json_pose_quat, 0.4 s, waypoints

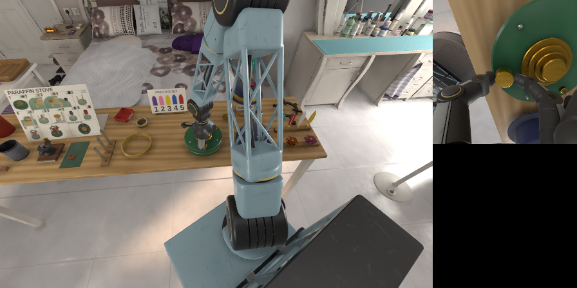R 537 -131 96, 4 -3 -100, 73 -68 5, 26, tips 0 -27 175, 30 124 158, 0 23 178, -30 123 159. Base. Camera 1 160 871, 50 -35 -79, -57 -82 0
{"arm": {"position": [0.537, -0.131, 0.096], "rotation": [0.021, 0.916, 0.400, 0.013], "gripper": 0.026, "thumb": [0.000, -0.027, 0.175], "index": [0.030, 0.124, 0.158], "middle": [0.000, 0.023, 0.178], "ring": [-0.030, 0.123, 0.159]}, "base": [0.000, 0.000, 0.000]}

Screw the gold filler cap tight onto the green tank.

{"arm": {"position": [0.537, -0.131, 0.095], "rotation": [0.023, 0.998, -0.050, 0.002], "gripper": 0.011, "thumb": [0.000, -0.011, 0.170], "index": [0.030, 0.125, 0.157], "middle": [0.000, -0.001, 0.168]}}
